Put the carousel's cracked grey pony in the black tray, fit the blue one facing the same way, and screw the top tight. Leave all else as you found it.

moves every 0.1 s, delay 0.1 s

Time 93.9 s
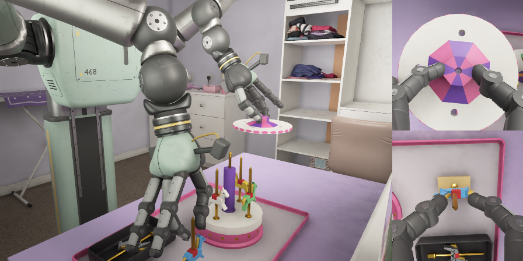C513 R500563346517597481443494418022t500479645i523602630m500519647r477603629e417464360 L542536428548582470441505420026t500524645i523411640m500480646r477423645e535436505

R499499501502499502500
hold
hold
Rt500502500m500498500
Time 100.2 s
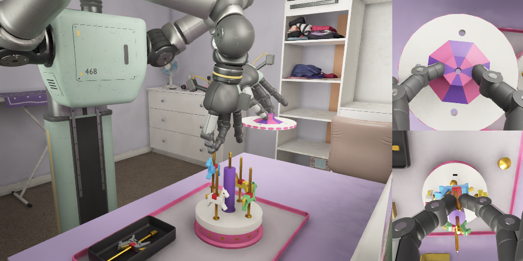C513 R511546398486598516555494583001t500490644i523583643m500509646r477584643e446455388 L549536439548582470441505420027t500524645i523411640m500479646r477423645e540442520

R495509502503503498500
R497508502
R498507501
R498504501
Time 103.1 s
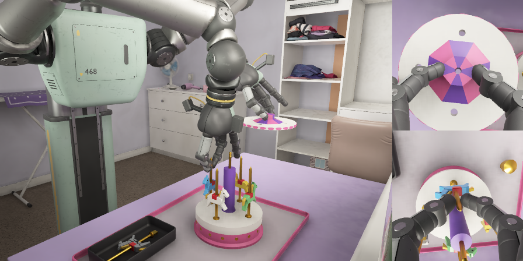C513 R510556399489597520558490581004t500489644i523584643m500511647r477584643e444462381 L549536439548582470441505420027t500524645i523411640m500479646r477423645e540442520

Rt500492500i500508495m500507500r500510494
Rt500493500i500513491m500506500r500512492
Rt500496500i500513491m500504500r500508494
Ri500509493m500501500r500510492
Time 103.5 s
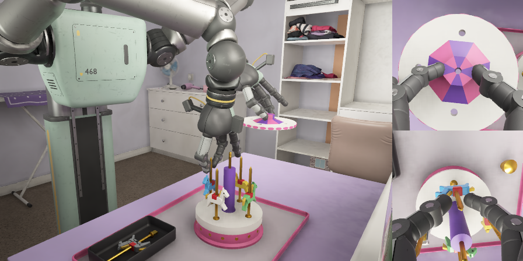C513 R510557399489597520558490581014t500483645i523591639m500516647r477590639e444462381 L549536439548582470441505420027t500524645i523411640m500479646r477423645e540442520

R498496500t500496500m500503500r500509493
R499491500t500495500i500505496m500504500
R499485499r500504496
R499480499
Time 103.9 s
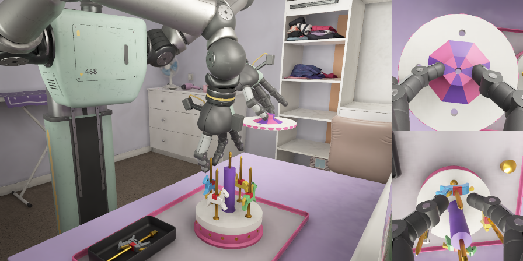C513 R510555399489597520558490581021t500480645i523600632m500519647r477601631e444461381 L549536439548582470441505420027t500524645i523411640m500479646r477423645e540442520

R499480500i500502498r500503497
R499482500i500502498
R498487500r500504496
R498492500i500503497r500504496
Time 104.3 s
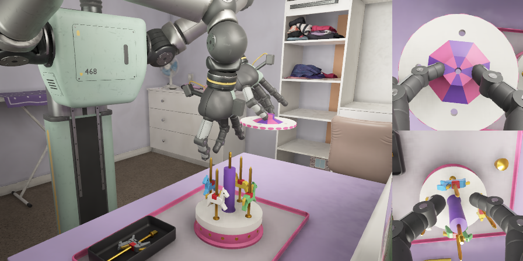C513 R510547399490597520558490581025t500477645i523600631m500521647r477600632e443457382 L549536439548582470441505420027t500524645i523411640m500479646r477423645e540442520

R498496500
hold
hold
hold
R494498495498491496500 L493499493
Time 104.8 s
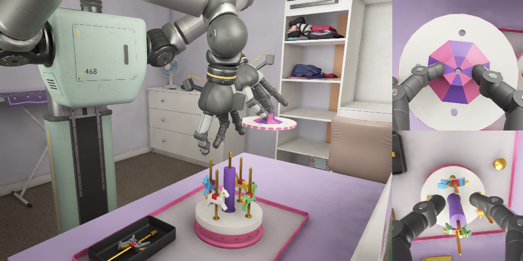C513 R510545399489597520558490581026t500477645i523600631m500521647r477599632e443456383 L549536439548582470441505420027t500524645i523411640m500479646r477423645e540442520

R488496490497480492500e483486490 L488499485
R482494484495468488500e474479486 L481498475
R478493480493460485500e467477484 L476499468500500499500
R476493479491456486500e465477486 L474499465
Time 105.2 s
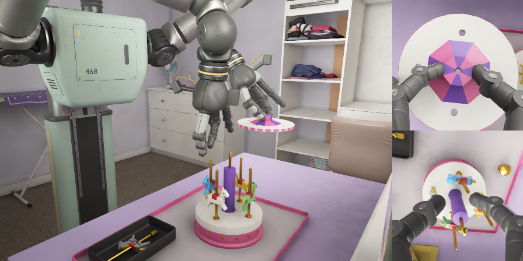C513 R506544394495599513532489594026t500477645i523600631m500521647r477599632e436450379 L545536433548582470441505420027t500524645i523411640m500479646r477423645e538440511

R476493478489455488500e466477490 L474500466499500500500
R478492479487455489500e467478493 L475499466
R478493480486455491500e467480495 L475500466
R477493480484455493500e468484495 L475499465
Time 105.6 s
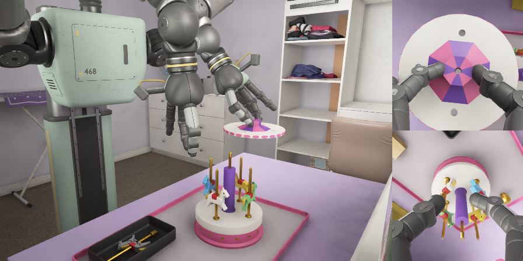C513 R497541384510600498465505594026t500477645i523600631m500521647r477599632e420440374 L534536418548582470441505419027t500524645i523411640m500479646r477423645e532437492

R477493479482456494500e467493489 L475500466
R477494479481457496500e468501485 L476501466499500499500
R477494478479457498500e467503486 L476503467
R477494478477457500500e467508485 L480506473
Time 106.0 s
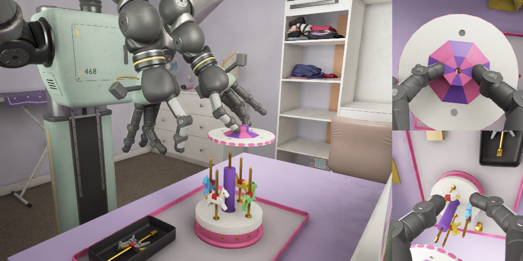C513 R487539375524596484417528549026t500477645i523600631m500521647r477599632e405436370 L524537402549582470441505419027t500524645i523411640m500479646r477423645e523438475

R478493479475458502500e465516481 L485509481
R478493480474459503500e465521481 L492507491
R478494479473461505500e465519485 L498502498
R479494480472463506500e467518488
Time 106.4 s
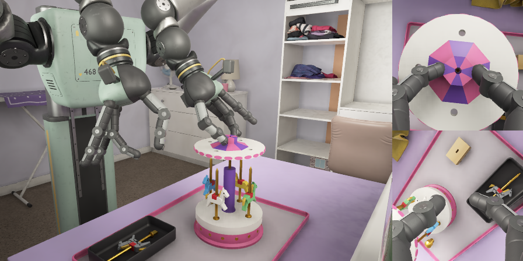C513 R478536364536588470407531479026t500477645i523600631m500521647r477599632e388441362 L517540393549582470441505419027t500524645i523411640m500479646r477423645e516441465

R481495482473467507500e468519489
R485496487479476506500e475516492
R490497492486484504500e484510497
R496498497493493502500
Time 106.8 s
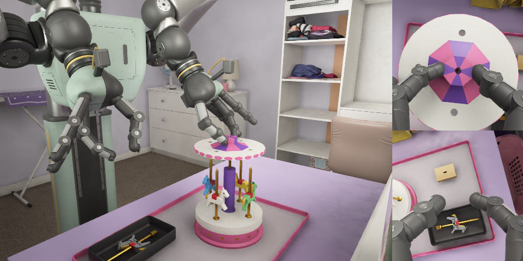C513 R470534356546578458428506431026t500477645i523600631m500521647r477599632e374449358 L517540393549582469441505419027t500524645i523411640m500479646r477423645e517441465

hold
R501499502
R501499502500500500500
hold
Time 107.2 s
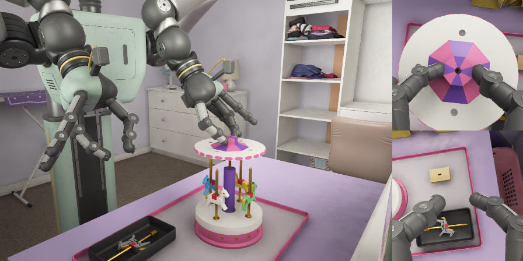C513 R469534355547577456432500426026t500477645i523600631m500521647r477599632e373449358 L517540393549582469441505419027t500524645i523411640m500479646r477423645e517441465

hold
L500499502
R501498503
hold
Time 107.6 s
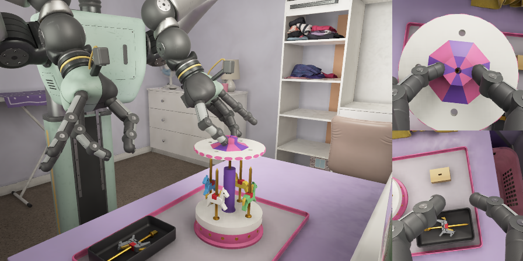C513 R469534355547577457432500426026t500477645i523600631m500521647r477599632e373449358 L517540393549582469441505419027t500524645i523411640m500479646r477423645e517441465

hold
L500499502
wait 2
R500499501 L501499501
L501500501
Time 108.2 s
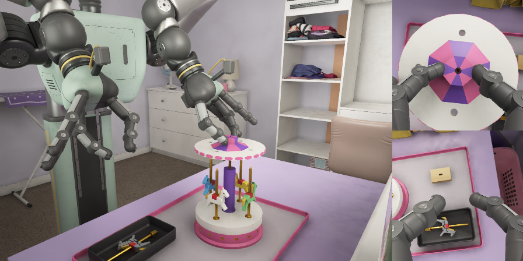C513 R469533355547577457432500426026t500477645i523600631m500521647r477599632e373449358 L517540393549582469441505419027t500524645i523411640m500479646r477423645e517441465

hold
L500500502
hold
hold
L500499501
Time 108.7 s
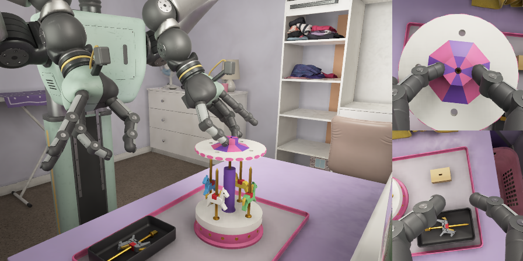C513 R469533355547577457432500426026t500477645i523600631m500521647r477599632e373449358 L518541393549582469441505419027t500524644i523411640m500479646r477423645e517441465

hold
L500500501
L500501501
L501501501
L501502501
L500504502500499501500
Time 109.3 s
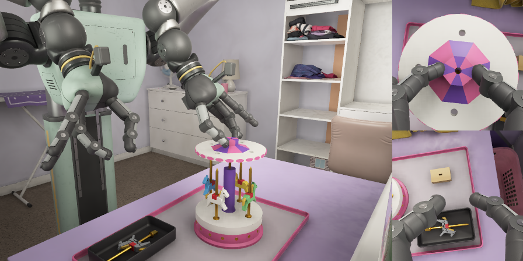C513 R469533355547577457432500426026t500477645i523600631m500521647r477599632e373449358 L518541393549582469441505419027t500524644i523411640m500479646r477423645e517441465

L499506502
L500507501500500500500
L500507501
L499505502
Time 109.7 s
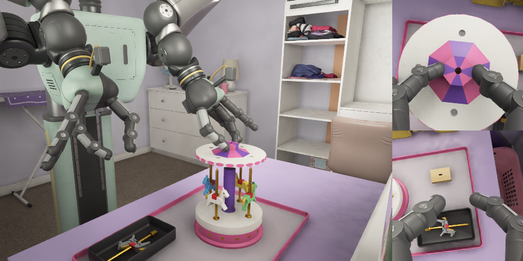C513 R469533355547577457432500426026t500477645i523600631m500521647r477599632e373449358 L518544393549582470442505419027t500524644i523411640m500479646r477423645e517443464

L499502502
hold
L500499501
hold
L500501501
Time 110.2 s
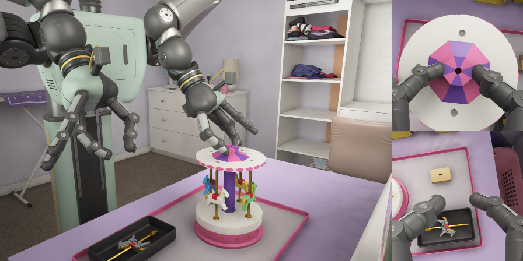C513 R469533355547577457432500426026t500477645i523600631m500521647r477599632e373449358 L518546393549582470442505419027t500523644i523411640m500479646r477423645e518444463

L500505501
L500506501
L500503502
hold
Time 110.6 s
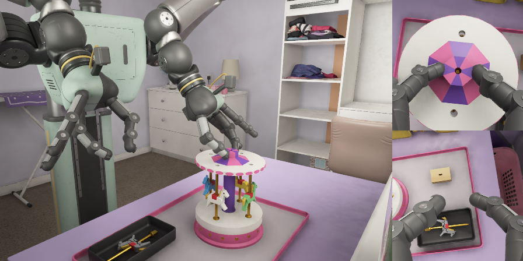C513 R469533355547577457432500426026t500477645i523600631m500521647r477599632e373449358 L518548393549582470441505419027t500523644i523411640m500479646r477423645e518445463

hold
hold
L499503501
L499507501
L500508501t500492498
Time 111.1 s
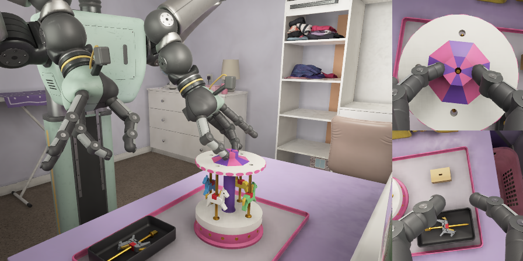C513 R469533355547577457432500426026t500477645i523600631m500521647r477599632e373449358 L518548393549582470441505419027t500523644i523411640m500479646r477423645e518446462

L500507501
L500504502
hold
hold
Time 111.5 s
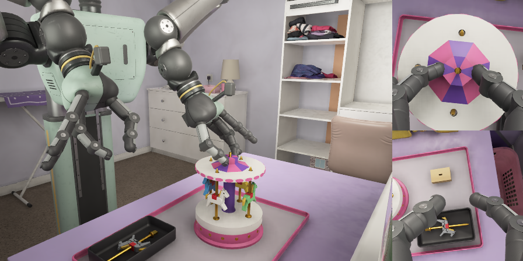C513 R469533355547577457432500426026t500477645i523600631m500521647r477599632e373449358 L518551393549582470442505419027t500523645i523411640m500479646r477423645e518447461

hold
Lt500496499m500507498
Lt500501500m500501500
Lm500499500
Lt500501500
Lt500501500m500499500
Lt500502500m500499500
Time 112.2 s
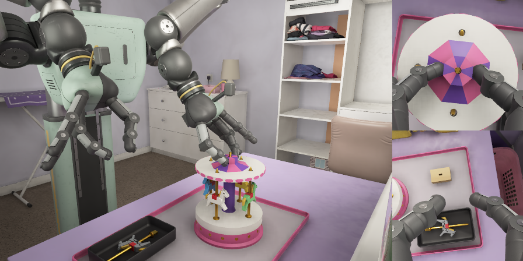C513 R469533355547577457432500426026t500477645i523600631m500521647r477599632e373449358 L518551393549582469442505419031t500525644i523411640m500477647r477423645e518448461

Lt500505500m500496500
Lt500506500
Lt500506500
hold
L499497502t500505500i500495497m500497500r500492496
L497492503i500494496m500497500r500485492
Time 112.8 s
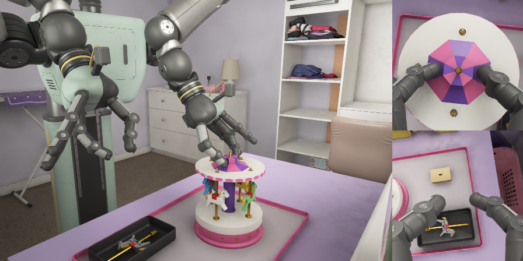C513 R469533355547577457432500426026t500477645i523600631m500521647r477599632e373449358 L518552393549582470442505419040t500531644i523411640m500474647r477423645e518448461

L495484506500499501500t500501500i500489491m500497500r500483491
L494478510498496502500t500499500i500491493r500485490
R500499502 L495478519495488507500i500492493r500489492
L499482531490476514500i500495495r500492493e511481528
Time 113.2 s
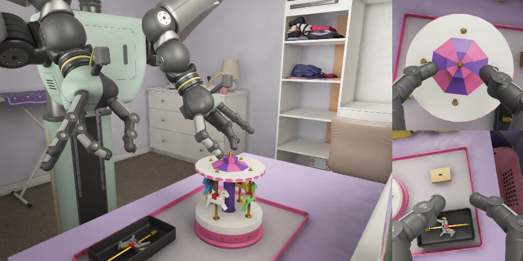C513 R469533355547577457432500426026t500477645i523600631m500521647r477599632e373449358 L516546395548582470444503417045t500533644i523403634m500471647r477406636e518444464

L502486538487467519500e516482536
L503489541488463521500i500496496r500498498e522492539
L503495538489461521500i500496496r500496496
L504503532490460519500r500496496
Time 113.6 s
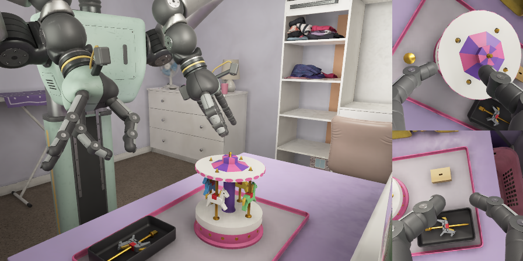C513 R469533355547577457432500426026t500477645i523600631m500521647r477599632e373449358 L516540410539589476487480403044t500532644i523402633m500470647r477402633e525438478

L504513525492460518500
L505523519493459518500
L505532514494458516500i500496496e519526506
L505539510496457515500e516530500
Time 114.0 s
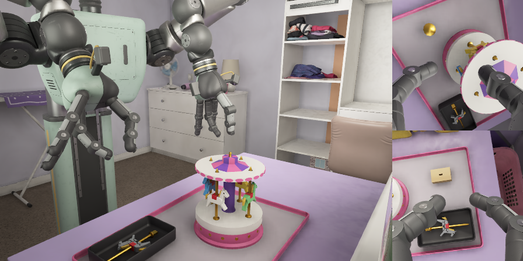C513 R469533355547577457432500426026t500477645i523600631m500521647r477599632e373449358 L517545421525596484550473418044t500532644i523402633m500470647r477402633e536445488

L506541507498457514500r500496496e515534497
L506543507499457514500e515536499
L506542507500457512500i500496496
L505539507501460510500
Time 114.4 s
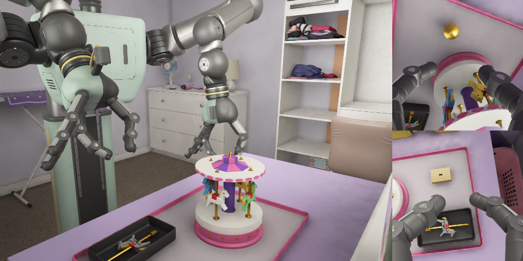C513 R469533355547577457432500426026t500477645i523600631m500521647r477599632e373449358 L519563425511599493594487468044t500532644i523402633m500470647r477402633e542459488

L504532506501467508500r500496496
L502522504501477505500
L501511503501487503500i500496496
hold
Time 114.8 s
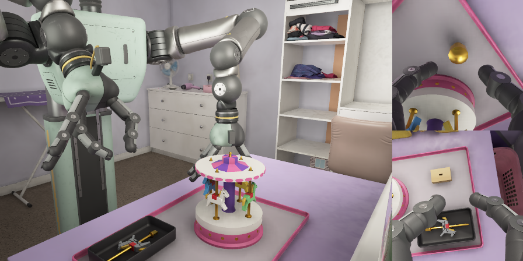C513 R469533355547577457432500426026t500477645i523600631m500521647r477599632e373449358 L521577427501600499599499516044t500532644i523402634m500470647r477402633e546471488

Lr500496496
hold
hold
L500507500500496500500t500497500i500495495m500502500r500495495
L500514499500492500500t500496499i500495496m500508498r500495496
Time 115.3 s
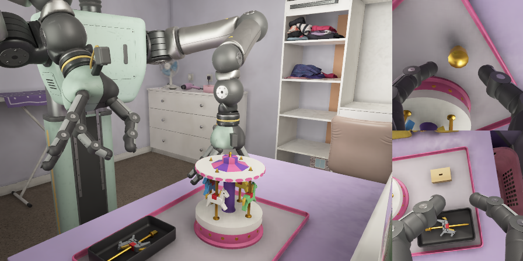C513 R469533355547577457432500426026t500477645i523600631m500521647r477599632e373449358 L521578427500600499598500520044t500532644i523403634m500470647r477403634e546472489

L500515499501494500500t500500501i500495495m500501500
L500513499t500498500m500504499
L499512500t500500501i500496496m500497501r500497497
L499510501i500498498e499505496
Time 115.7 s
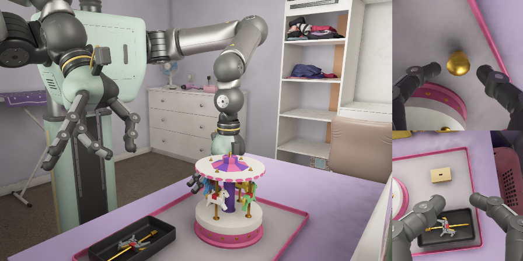C513 R469533355547577457432500426026t500477645i523600631m500521647r477599632e373449358 L521584426500600501596500528039t500531645i523401632m500474646r477399631e546476486

L499506502e499503497
Lr500497497e499501498
L500500501i500498498
Lt500498500i500495496m500502500r500497497
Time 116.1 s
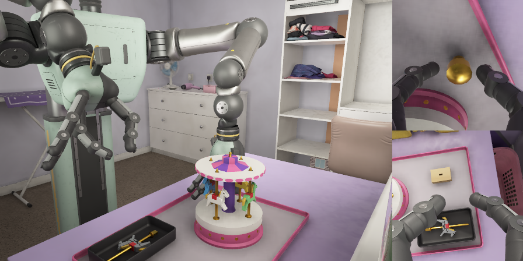C513 R469533355547577457432500426026t500477645i523600631m500521647r477599632e373449358 L521587427500600501596500528040t500530645i523402633m500472647r477400632e546478485

Lt500495500m500505500
Lt500495500
Lt500495500m500505500
Lt500495500m500505500r500497497
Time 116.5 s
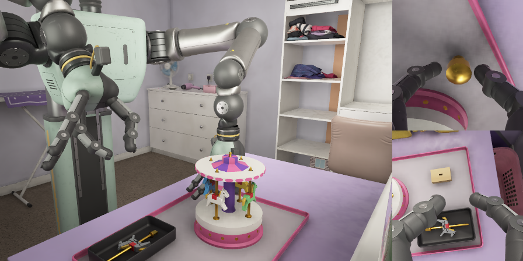C513 R469533355547577457432500426026t500477645i523600631m500521647r477599632e373449358 L521587427500600500596500528034t500527645i523399631m500476647r477400632e546478485

Lt500495500m500505500
Lt500495500m500505500
Lt500499500m500501500
Lt500492497i500501500m500512495r500498498
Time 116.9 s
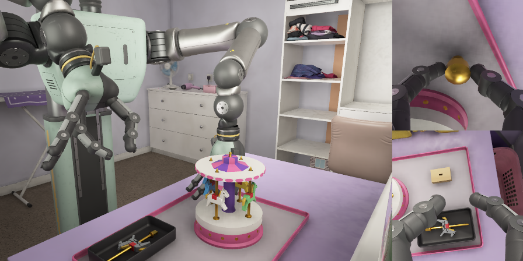C513 R469533355547577457432500426026t500477645i523600631m500521647r477599632e373449358 L521587427500600500596500528025t500522645i523398630m500480647r477401632e546478485

Lt500485494i500503503m500524490r500501500
Lt500479491i500506505m500531485r500504503
L499496501i500507505r500505504
L499491501t500479491i500507505m500530485r500504503
L500486501i500507505r500502502
